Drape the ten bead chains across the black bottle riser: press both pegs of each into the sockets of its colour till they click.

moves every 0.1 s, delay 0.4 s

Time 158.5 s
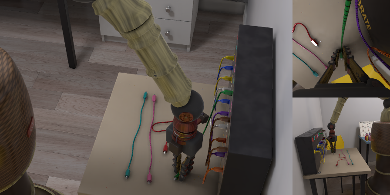C547 R525773437499600499576500435013e469615446

hold
hold
R498489499500498500500
R498477499500494500500
R500462498500482500500
R499456497499469501500
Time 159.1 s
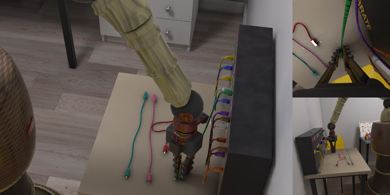C547 R525773437499600499576500435012e469616446

R500456495499462501500
R500461495500460501500
R501465495500460501500
R501467495499460500500
R499468495499460500500
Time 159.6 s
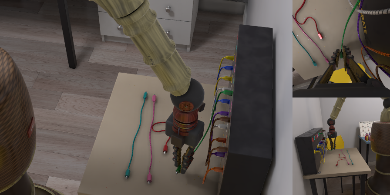C547 R525760437500600498590499456012e464605447

R500468495500460500500
R500468495500460501500
R500468494500460501500
R501466494500460500500
R501464494500460500500
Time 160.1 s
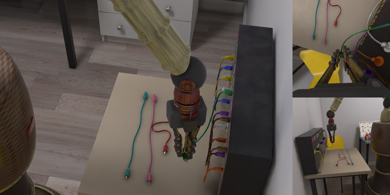C547 R526744434501600497598500520012e457593447

R506461493499460500500
R513460491499463500500
R523468490500476501500
R529480491500489501500
R527492493
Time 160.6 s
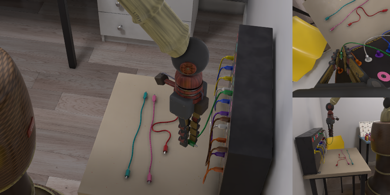C547 R527726431503600499553500585012e450583446

R518497496
R508497498
hold
R498497500500500499500
hold
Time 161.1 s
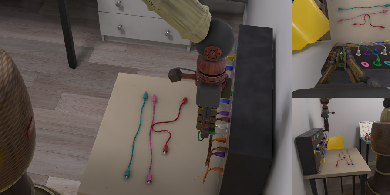C547 R538712427501600499518500598012e452583444

hold
hold
hold
hold
hold
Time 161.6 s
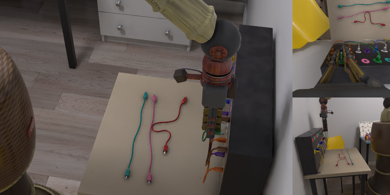C547 R540712427503600499519500598012e453583444

hold
hold
hold
hold
hold
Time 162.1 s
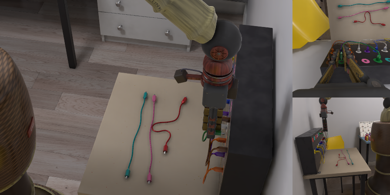C547 R541712427502600499519500598012e453583444

hold
R501499499500499500500
R504499498
R506499498500499500500
R506498498
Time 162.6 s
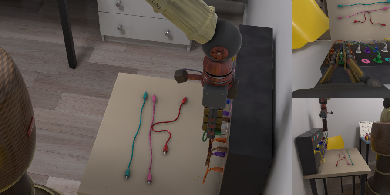C547 R541712427502600499519500598012e453583444

R507497498
R508496498
R511495498
R513496497
R512496497
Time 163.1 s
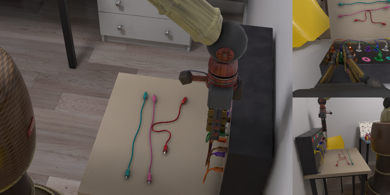C547 R543713426502600499517500598012e455585444

R507496498
R503497499
R499497500
R498497500
hold
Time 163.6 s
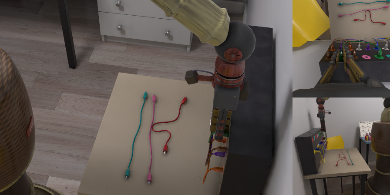C547 R546712426500600500517500599012e457588443

hold
R499497500500500499512
hold
hold
hold
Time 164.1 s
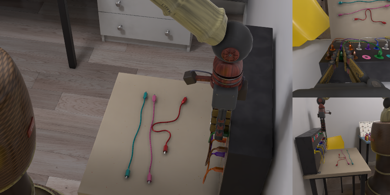C547 R545712426502600499517500599012e456587443

hold
R498498500
hold
hold
R495494501
R488487503
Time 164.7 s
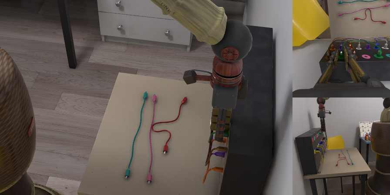C547 R546712426502600499517500599024e456586444

R475484508500504500500
R458488516500511500500
R449502524500520500500
R451518529500529500500
R462532530501535501500
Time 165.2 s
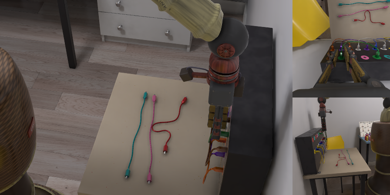C547 R543709426503600499518500598024e454584444

R476540530501538501500
R486543530501539501500
R491544530501540500500
R492545529501540500500
R493546528501540500500
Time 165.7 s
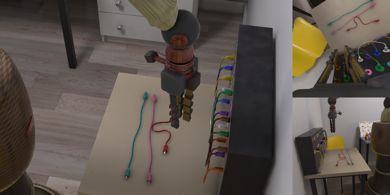C547 R520717440502600498560500580024e442575450

R494549526501537499500
R495553523501534499500
R496551518501527499500
R497544511501517499500
R498533505500508499500
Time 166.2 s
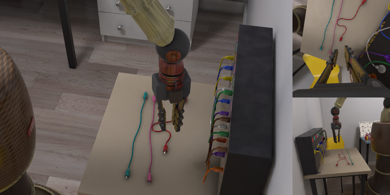C547 R516742455500600498598501520024e452586457

R499522501
R499511500
R499503499
hold
hold
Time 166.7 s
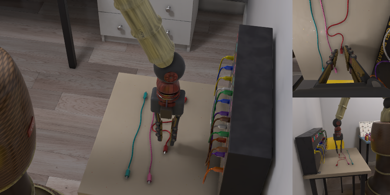C547 R515765463499600498599501486024e462603462

hold
R499503499
R499507499
R499510499
R499510499
R499508500
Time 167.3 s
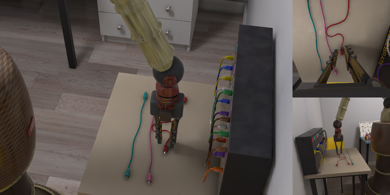C547 R515767462500600498599500486024e464606462

R499505500
hold
hold
R499502499500500500490
R498502499500500500490
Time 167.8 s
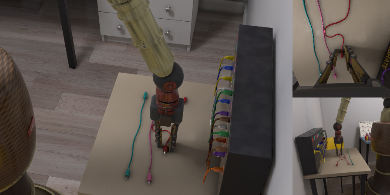C547 R515772462500600498599500486024e465610462

R498502499500500500490
hold
hold
hold
R498501500500500500491
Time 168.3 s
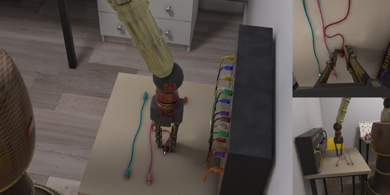C547 R515773462500600498599500486024e466611462

R498501500500500500493
R498501500500500500493
R498501499500500500493
hold
hold
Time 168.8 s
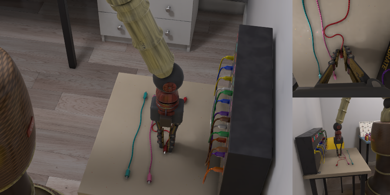C547 R515773462500600498599500486014e466611462

hold
hold
hold
hold
R498489500500499500500
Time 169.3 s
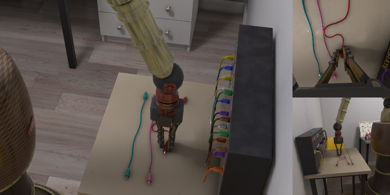C547 R515773462500600498599500486012e466611462

R499476501500497500500
R506460508500488500500
R510451515499478501500
R516449522499469501500
R519452525500464501500
R520457527500461500500
R520459527500460500500
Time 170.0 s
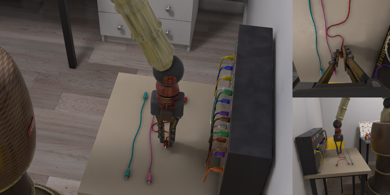C547 R516765464500600498600499493012e463604463

R519461528500460500500
R521460529500460500500
R521459530500461500500
R522458530500463500500
R526459527500468500500
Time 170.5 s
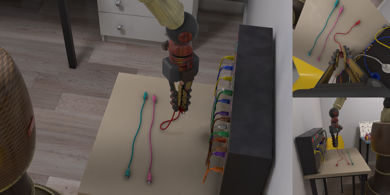C547 R525741477501600497584500555012e456591470

R531462524501475500500
R536471515501486500500
R536482507
R528492500500499500500
R518496498
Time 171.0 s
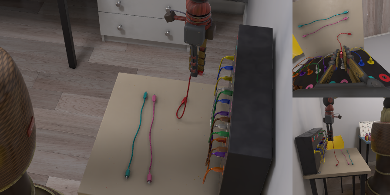C547 R536723492503600498536501593012e454586477

R507497497
hold
hold
hold
hold
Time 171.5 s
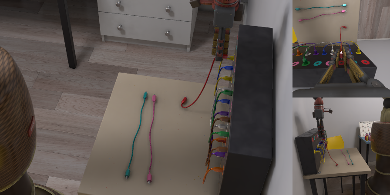C547 R554712497502600499518500598012e461592478

hold
R499499499
hold
R499498498
hold
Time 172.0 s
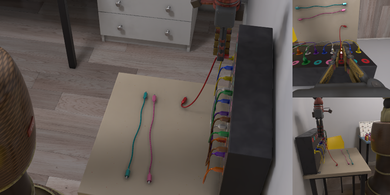C547 R554712497502600499518500598012e461592478

hold
hold
hold
hold
R500498499
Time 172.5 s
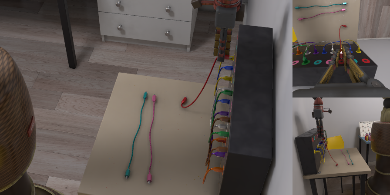C547 R555712497502600499518500598012e461593478

R503498498500499500500
R505498498
R507498497
R506498497
R507497497
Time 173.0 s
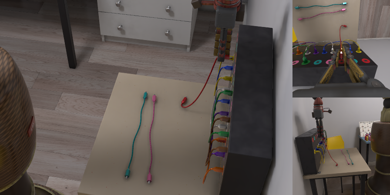C547 R555712497502600499518500598012e461593478

R511495497
R513495496
hold
hold
R503496499
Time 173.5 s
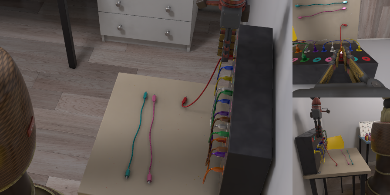C547 R558712496501600499517501598012e464596478

R499497500
R498497500
hold
R498497499
hold
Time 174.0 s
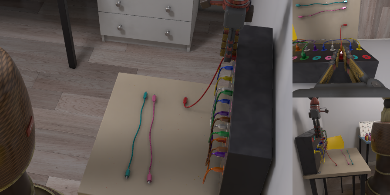C547 R559712496500600499517501599012e466598478

hold
hold
R498497499500500499512
hold
hold
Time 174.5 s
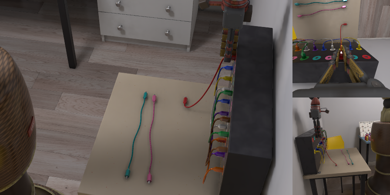C547 R559712496502600499517500598012e464596478

hold
hold
hold
R498498499
R493491500
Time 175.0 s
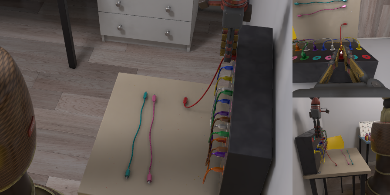C547 R559712496502600499517500598018e464595478

R484484502500499500500
R466485507500492500500
R451493510500483500500
R448509512500473500500
R456524511500466501500
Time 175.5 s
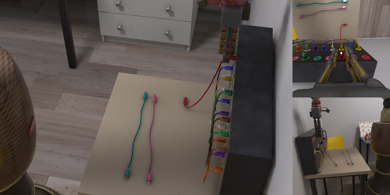C547 R558710496502600499517500599024e463594478

R470539508500462502500
R485544507500461501500
R493545505500462501500
R496544504500462500500
R496545503500462500500
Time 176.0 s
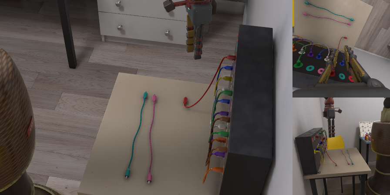C547 R535715502503600500474501597024e451583480

R496547503500462500500
R498550503500463499500
R499553503500467499500
R498548501500477499500
R499538500501487499500
